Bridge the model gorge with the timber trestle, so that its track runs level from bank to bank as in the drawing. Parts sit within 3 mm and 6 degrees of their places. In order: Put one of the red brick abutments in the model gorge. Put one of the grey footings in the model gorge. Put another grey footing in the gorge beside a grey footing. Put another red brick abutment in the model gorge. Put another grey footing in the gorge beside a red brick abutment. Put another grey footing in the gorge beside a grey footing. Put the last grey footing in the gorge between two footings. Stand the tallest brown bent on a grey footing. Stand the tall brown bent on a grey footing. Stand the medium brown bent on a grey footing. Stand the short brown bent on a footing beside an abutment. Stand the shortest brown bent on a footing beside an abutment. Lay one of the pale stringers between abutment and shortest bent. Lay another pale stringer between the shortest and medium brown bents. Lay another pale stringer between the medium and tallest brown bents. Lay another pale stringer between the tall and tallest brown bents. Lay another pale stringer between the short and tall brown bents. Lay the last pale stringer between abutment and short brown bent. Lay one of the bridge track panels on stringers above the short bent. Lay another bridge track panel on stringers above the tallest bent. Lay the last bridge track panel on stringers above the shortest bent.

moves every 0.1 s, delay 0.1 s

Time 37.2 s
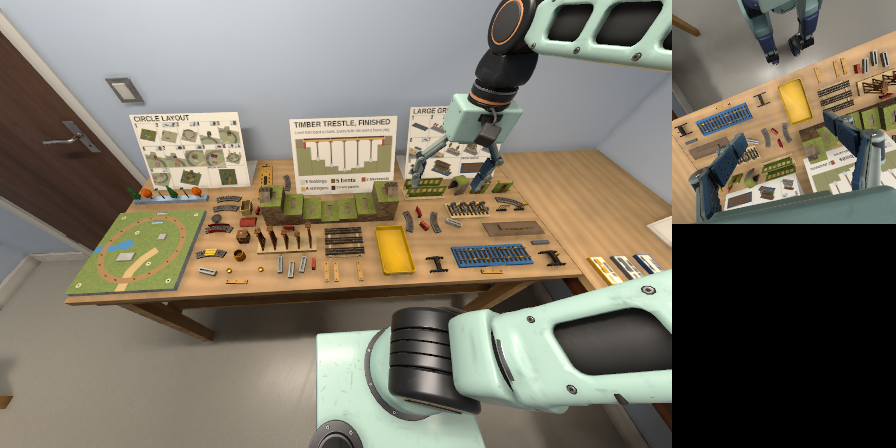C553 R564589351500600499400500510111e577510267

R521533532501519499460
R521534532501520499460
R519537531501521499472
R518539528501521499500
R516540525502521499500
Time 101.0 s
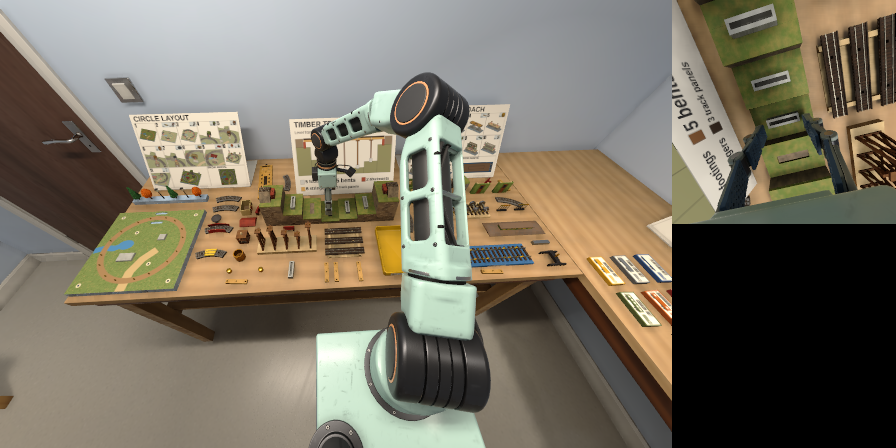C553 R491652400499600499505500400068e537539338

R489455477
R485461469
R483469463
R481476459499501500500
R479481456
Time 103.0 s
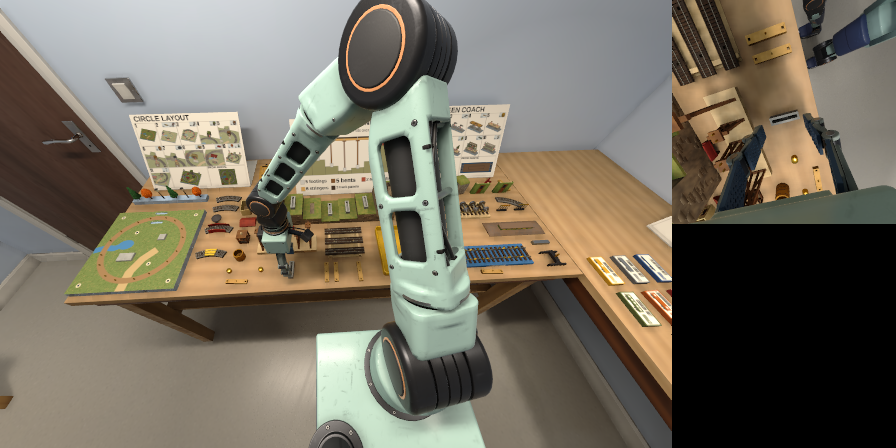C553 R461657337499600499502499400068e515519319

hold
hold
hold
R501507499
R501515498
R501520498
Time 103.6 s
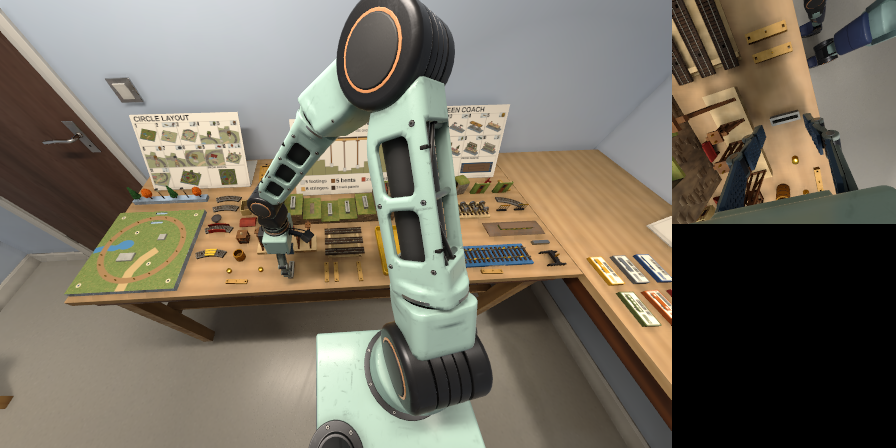C553 R461659337499600500502500400068e513521320

R500519500
R500513500
R500507500
hold
hold
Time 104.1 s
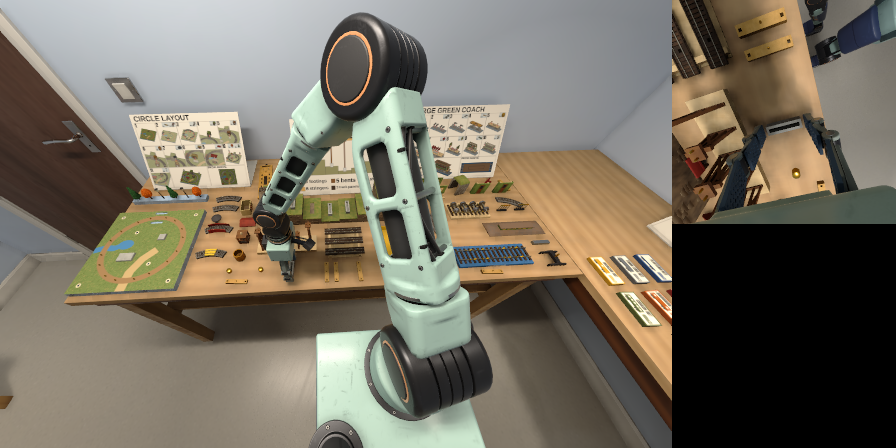C553 R461666336499600499502500400068e510524323

R500500500
R500500500500499500486
hold
R500500500500500500500
hold
hold
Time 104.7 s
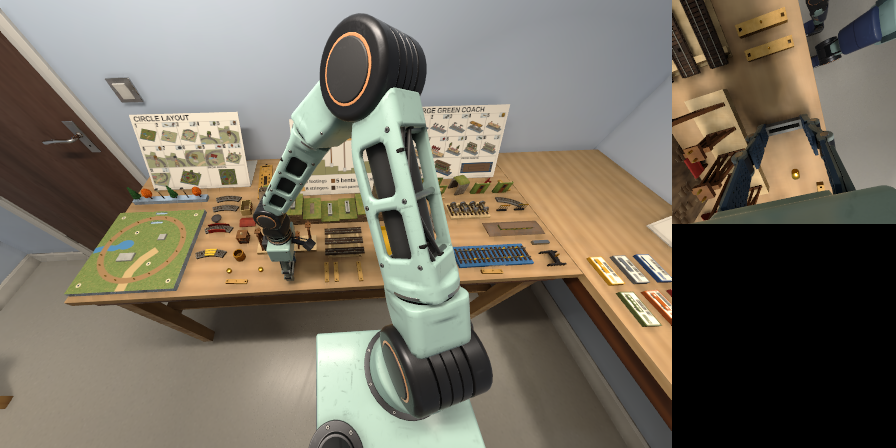C553 R461666336499600500502500400058e510524323

hold
R500498500500500500495
R500493500
R500491500
R500493500
R500496500
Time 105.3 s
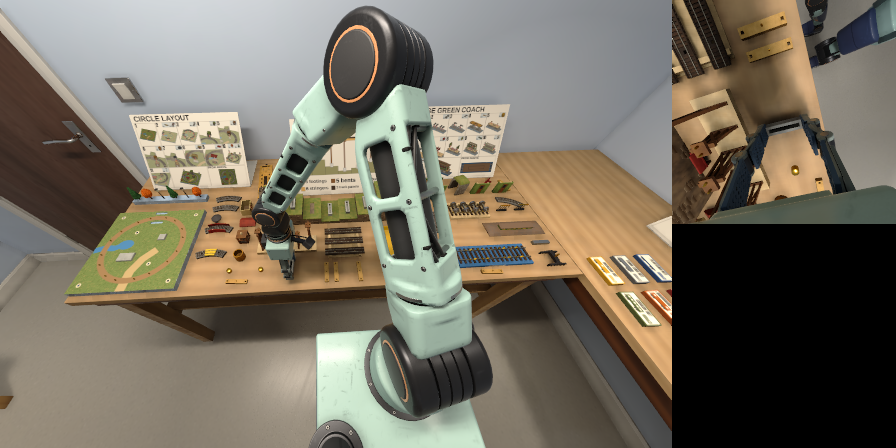C553 R461663336499600500502500400058e511522321

hold
hold
hold
R500488501
R500474502
R502461506e523484487
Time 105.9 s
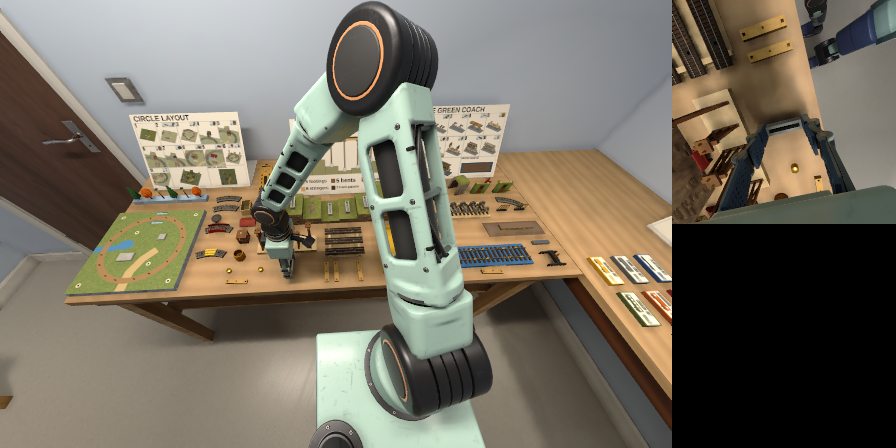C553 R462659336499600500502500400058e514519318

R503454512
R505453522
R506457530
R508465539499499500500
R509472546
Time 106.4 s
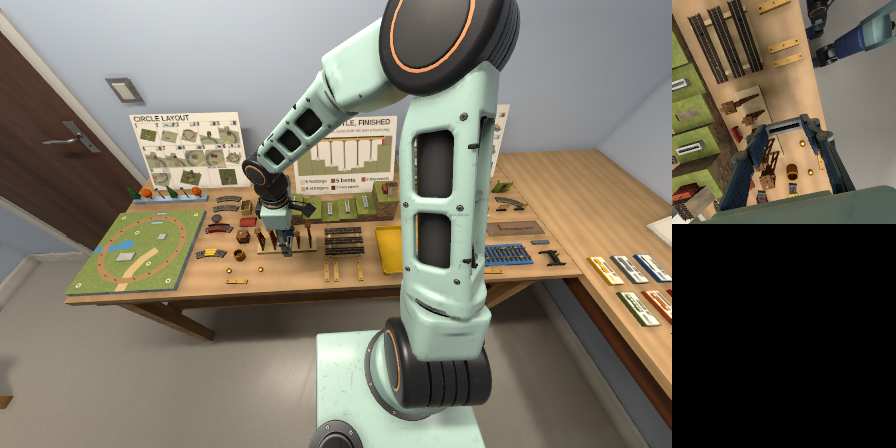C553 R464635348499600500503500400058e526513313

R511482550
R512490552
R512497554501499499500
R512502554
R511510552501499500500
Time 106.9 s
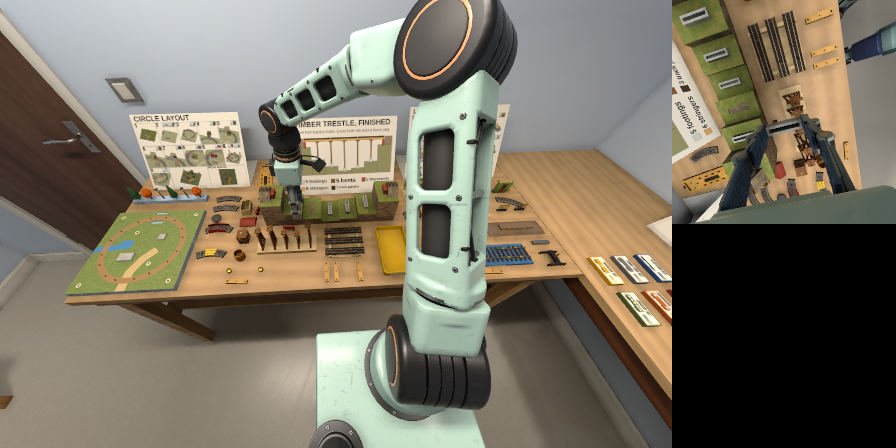C553 R470628376499600499504499400058e529522324

R511518550
R509530543e499533529
R506539534e498534526
R504543521502499500500
R502541510
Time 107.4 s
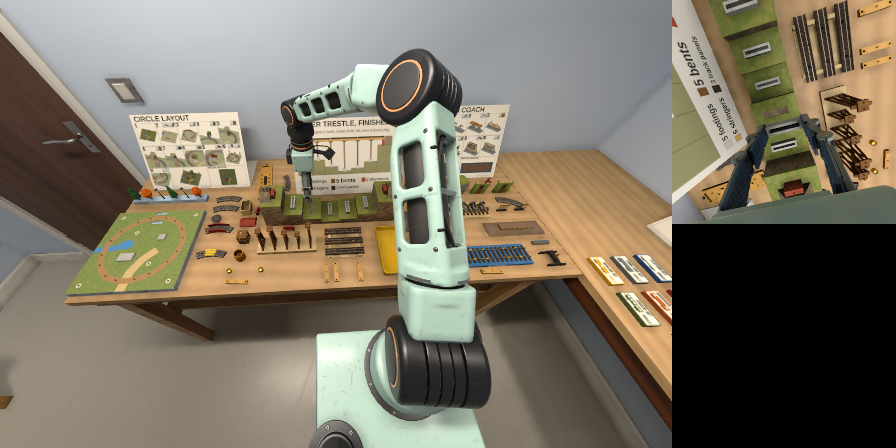C553 R475643399499600498505499400058e528540339

R500532504
R500523501
R500511500500500500500
hold
hold
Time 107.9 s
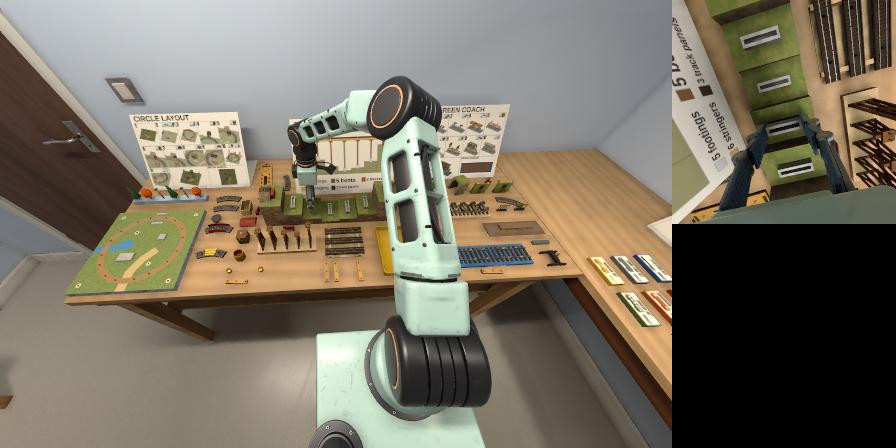C553 R476656401499600500505500400058e527545342

hold
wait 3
R500502499
R500504499
R500505499
R500505500
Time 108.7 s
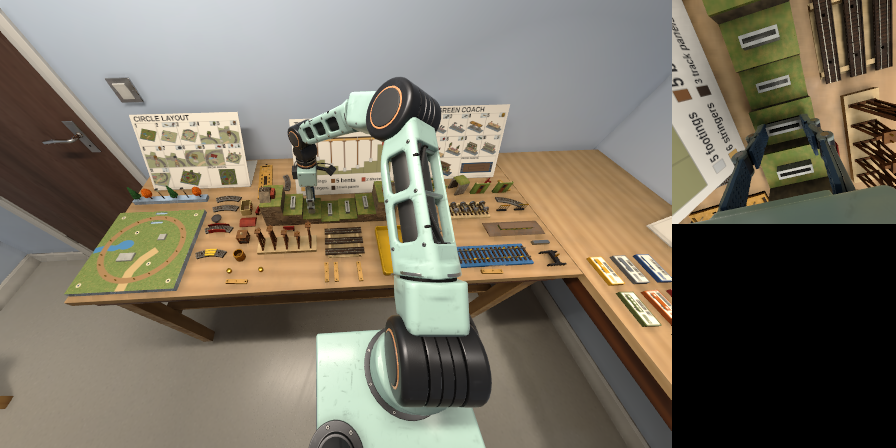C553 R476657400499600500505500400058e527545342

R500505500
R499505500
hold
R500501500
hold
hold
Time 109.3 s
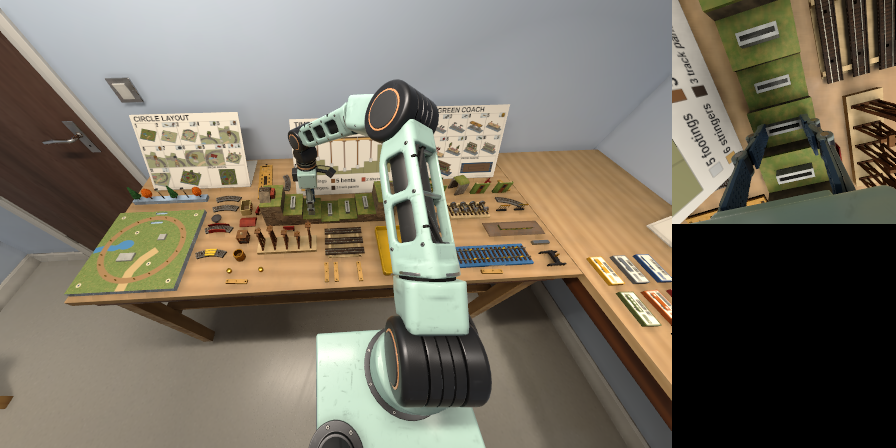C553 R476659400499600500505500400058e527546343

R500501500500500500514
R500501500500500500507
hold
hold
R500494500500501500500
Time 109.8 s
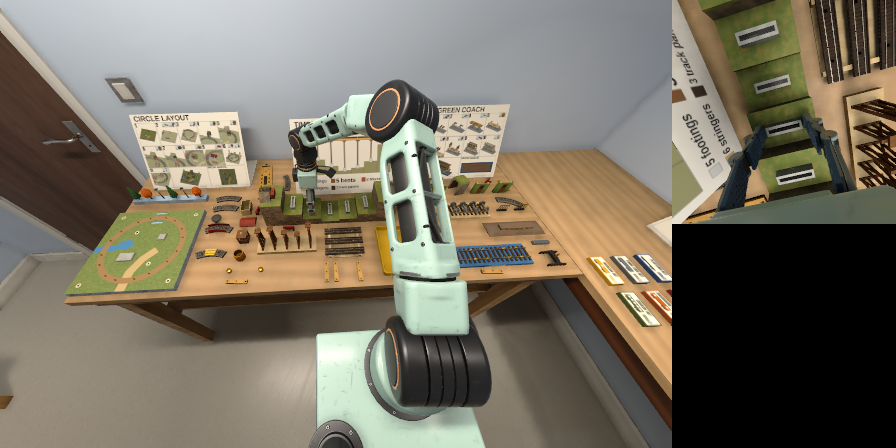C553 R476659400499600500505500400065e527546343

R500484500500504500500
R500474497500511500464
R500470493500519500500
R500471489500523500500
R500474485500525500500
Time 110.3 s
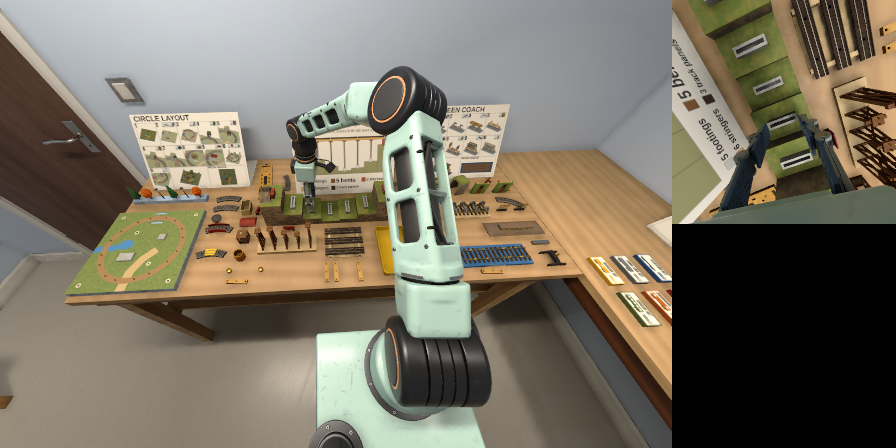C553 R476648398499600500484500401041e526537337

R500477484499525500500
R501480482499525500500
R501483481499525500500e500481484
R501485480499526500500e499482484
R500486480499525500500e497483483
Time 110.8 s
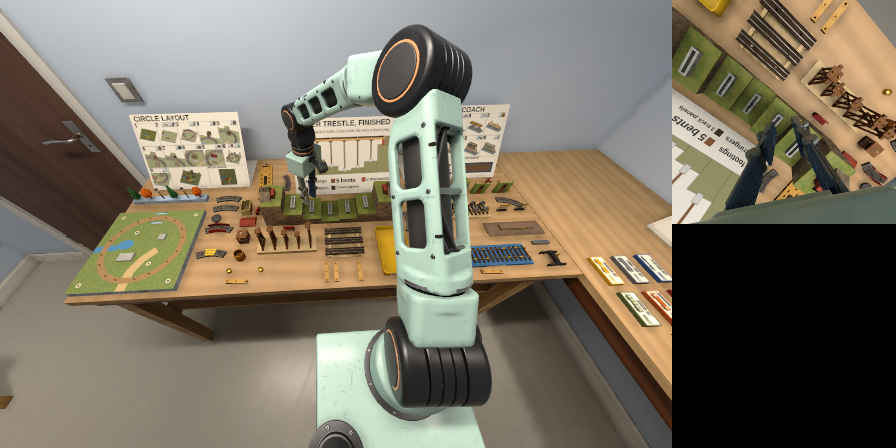C553 R476636388498600500440499420029e526525327

R500487480500525500500e496483482
R500487478500525499500
R501488477499525500500
R500488476499525500500
R500488474499525500500
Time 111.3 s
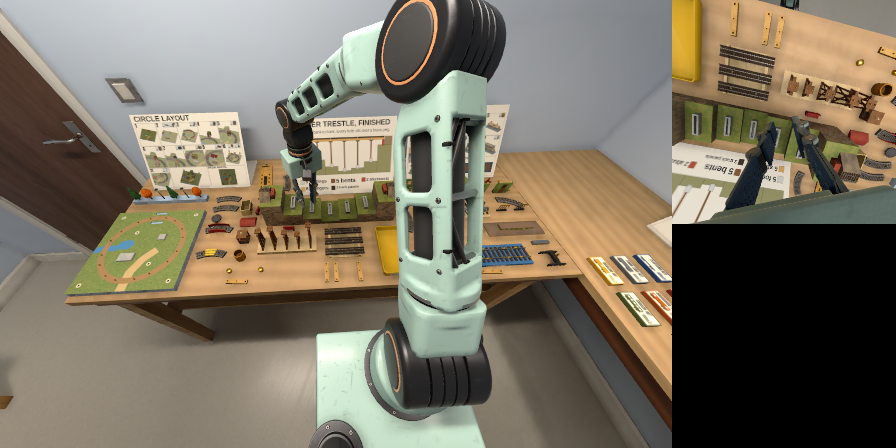C553 R476630376499600500410499457029e524515315

R500490473499524500500
R501495473499522500500
R500503479499515500500
R500511490500507500500
R500513498500503500500
